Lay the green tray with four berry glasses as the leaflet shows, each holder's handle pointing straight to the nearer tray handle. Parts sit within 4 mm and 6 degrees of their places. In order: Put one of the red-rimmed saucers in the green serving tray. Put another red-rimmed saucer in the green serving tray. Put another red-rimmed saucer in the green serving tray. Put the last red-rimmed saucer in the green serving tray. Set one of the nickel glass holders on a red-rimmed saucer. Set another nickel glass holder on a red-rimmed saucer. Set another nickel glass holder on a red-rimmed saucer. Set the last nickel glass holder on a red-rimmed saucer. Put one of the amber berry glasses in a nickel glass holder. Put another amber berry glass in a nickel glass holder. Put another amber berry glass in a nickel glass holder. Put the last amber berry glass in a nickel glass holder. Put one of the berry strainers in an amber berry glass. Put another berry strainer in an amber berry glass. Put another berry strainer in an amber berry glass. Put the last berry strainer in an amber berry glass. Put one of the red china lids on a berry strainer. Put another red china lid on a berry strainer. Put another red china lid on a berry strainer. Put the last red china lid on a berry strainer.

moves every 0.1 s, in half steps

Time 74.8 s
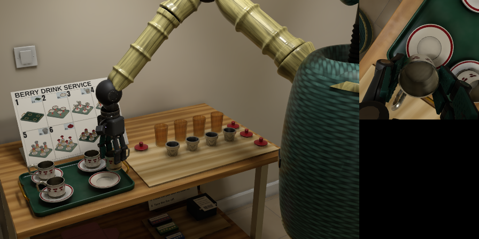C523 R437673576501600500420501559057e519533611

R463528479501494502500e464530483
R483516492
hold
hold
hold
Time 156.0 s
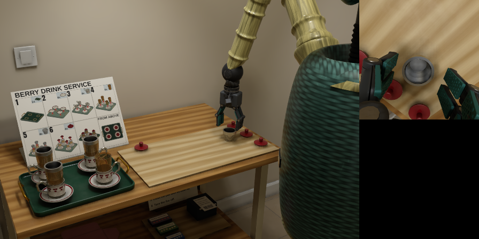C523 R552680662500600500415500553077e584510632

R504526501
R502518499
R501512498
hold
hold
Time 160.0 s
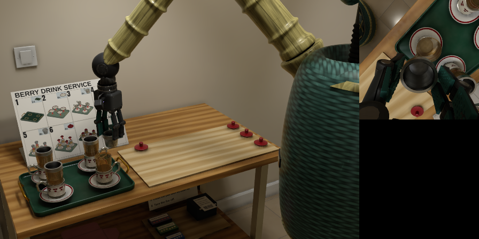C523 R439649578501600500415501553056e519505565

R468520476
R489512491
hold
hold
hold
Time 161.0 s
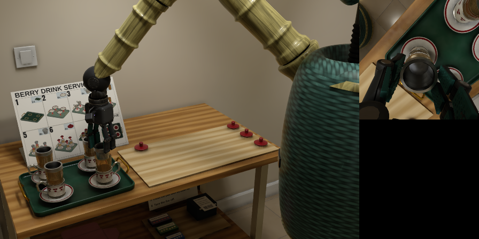C523 R431660572501600500415500553056e512513564

R500534500e482518495
R502524499
R501514498
R500506500
R500502500
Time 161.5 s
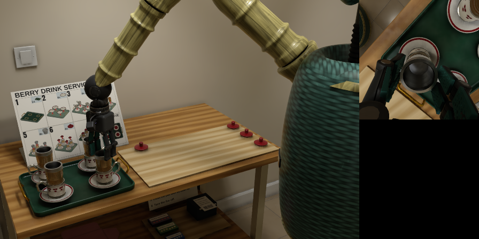C523 R431666573500600500415500553056e509516564

hold
hold
R500502500500500500518
hold
hold
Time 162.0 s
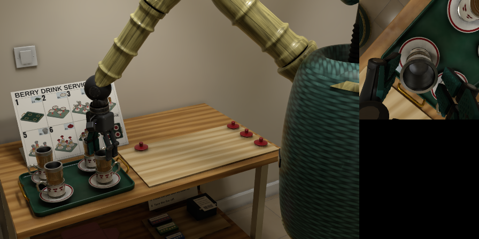C523 R431666573500600500415500553074e508516564

hold
R502492499
R502482501
R505474509
R510470520
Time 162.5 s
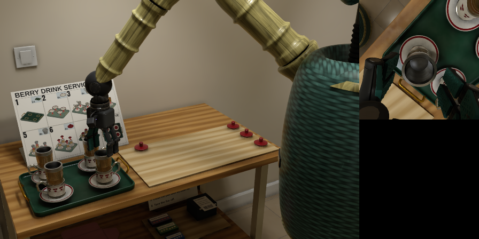C523 R432663573500600500415500553074e510514564

R519474545
R529482573
R536496592500500500494
R538508597
R537516593500500500490
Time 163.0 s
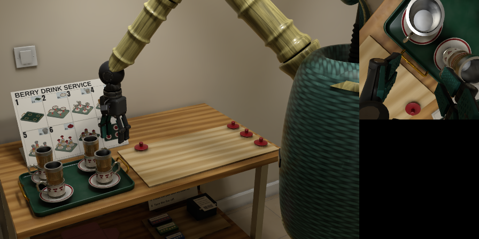C523 R441661596500600500415500553065e518511578

R539522593
R539526595502500499497e514516556
R539528595e513518554
R539530593e514522558
R538534591e514526563
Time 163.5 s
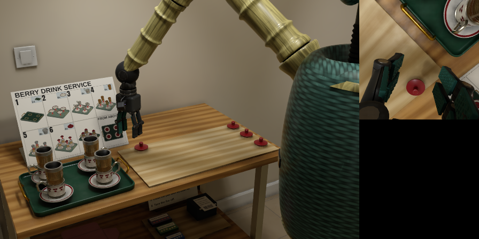C523 R451668622500600500415500553061e522516595

R535542588e511532561
R532548582500500500500e508538558
R527548567
R519542545
R509528524
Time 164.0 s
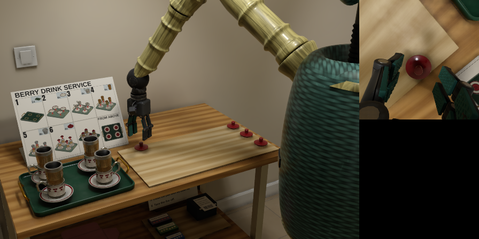C523 R458680640500600499415500553061e524525610

hold
R502500499
hold
hold
hold
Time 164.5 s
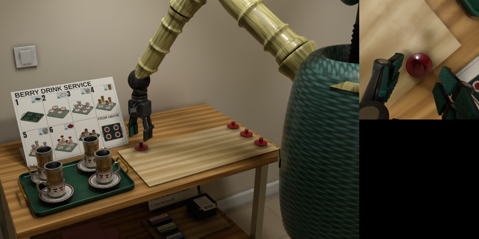C523 R458681640500600500415500553061e524527611

R501518502500500500487
R501534504500500500475
R501538504
R499534502
R500522500
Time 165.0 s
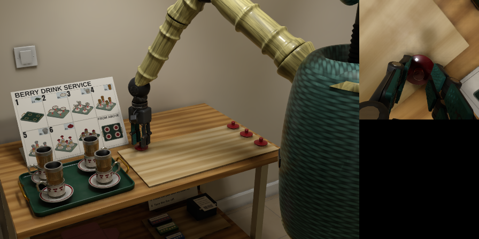C523 R458690641500600500415500553036e521532613

R501512498
R499504498
hold
hold
R502498499500500500472
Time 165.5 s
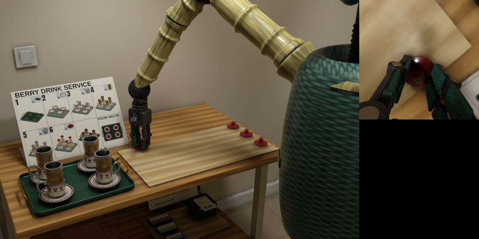C523 R458691641500600500415500553036e520533613

hold
R499500498
hold
hold
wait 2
R500500500500500500504
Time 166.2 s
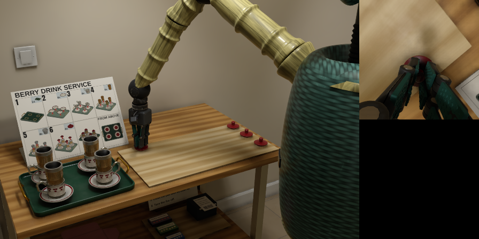C523 R458691641500600500415500553013e520533613

hold
hold
hold
hold
R499486498
R497470497
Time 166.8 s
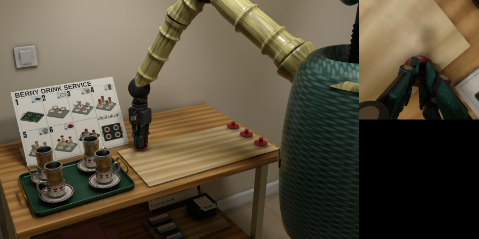C523 R458689641500600500415500553013e521533613

R492446492
R483428484
R467418472
R454422461
R441432452
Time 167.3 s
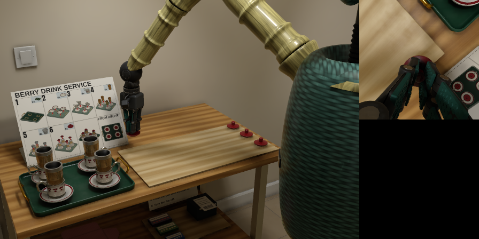C523 R450670634500600500415500553013e524522606

R433444448
R428454445
R423462443
R422468439e462504448
R422470439
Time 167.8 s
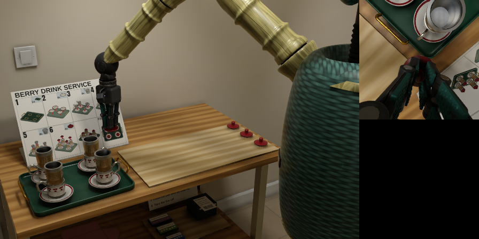C523 R430659619500600500415500553013e517520593

R422472439
R422474439
R423474441
R420474439
R420472439
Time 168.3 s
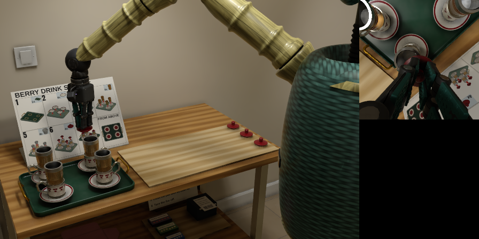C523 R410652604500600500415500553013e506525581

R422474437
R422480439
R422486439
R421498441
R428510445
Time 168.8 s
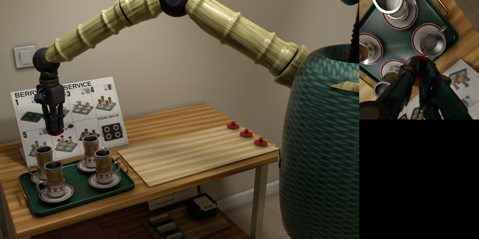C523 R387648585501600500415501553013e495537570

R446522455
R465524472
R484514488
R498504499
hold
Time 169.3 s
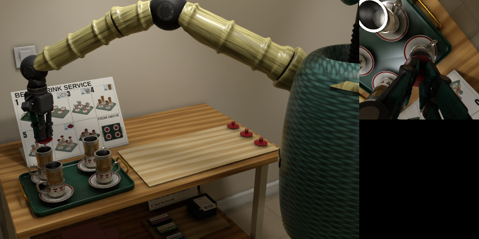C523 R380652580500600500415500553013e489546566

hold
R495516497
R492532494
R494536493
R497528497
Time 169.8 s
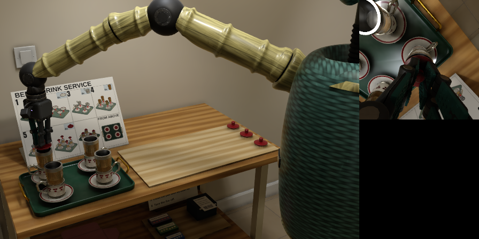C523 R379659579500600500415500553013e488549565

R499522498
R500514500
R500506500
hold
hold
hold
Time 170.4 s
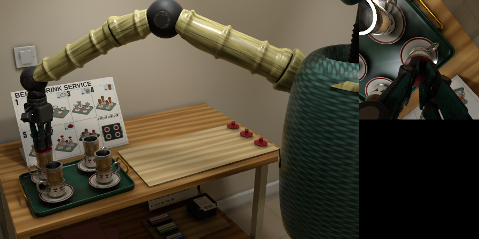C523 R379661579500600500415500553013e487552566

R500500500500500500521
hold
hold
hold
R499496498
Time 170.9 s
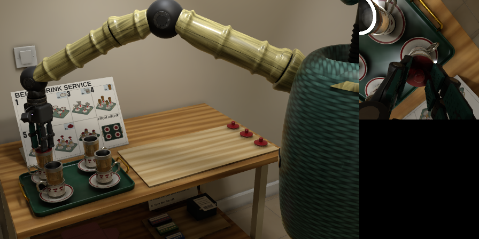C523 R379661579500600500415500553034e487552566

R501486498
R502472499
R504456501
R511448503
R536460511
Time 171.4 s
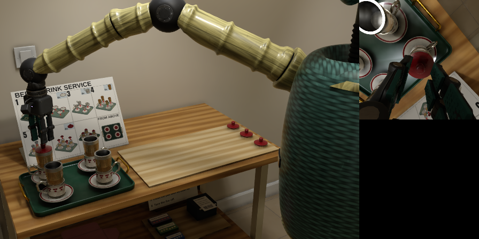C523 R379654579500600500415500553034e489546566

R562478522
R588494531e546424516
R599506534
R603510533
R605512535499500498503
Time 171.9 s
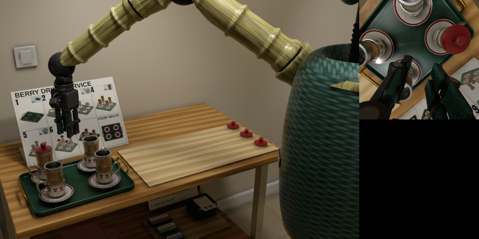C523 R403652588499600500415499553034e502526571

R605510535
R603512535501500498506
R603512535
R605512535
R603510535500500500503
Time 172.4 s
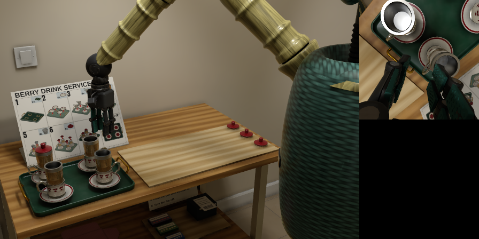C523 R432655597500600500415499553040e516513579

R604510537500500500506
R603510535
R603512535499500498503e546472524
R605512535e546474524
R605512535e549476526
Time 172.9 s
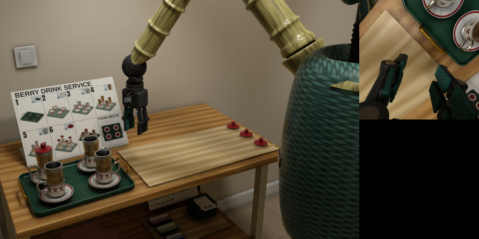C523 R460658608499600500415499553049e531504588

R605512535501500498503e549480528
R605512535501500498506e550482529
R602510536e549482528
R602510536e547484528
R603512535499500498503e547488528
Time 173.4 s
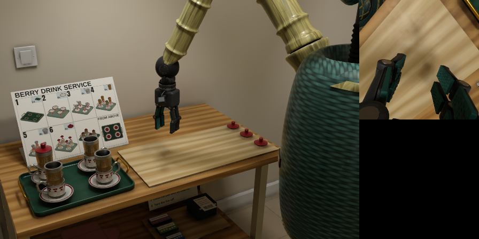C523 R489662618499600500415499553055e545499596

R605512535499500498505e549488528
R603512535e551490527
R605512535e552492529
R603512535
R603510535
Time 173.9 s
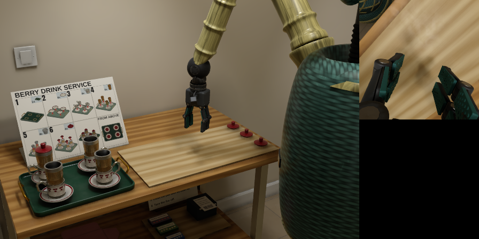C523 R518665628499600500415500553060e561497606

R603512535
R603512535
R604512537
R604510537
R604510537
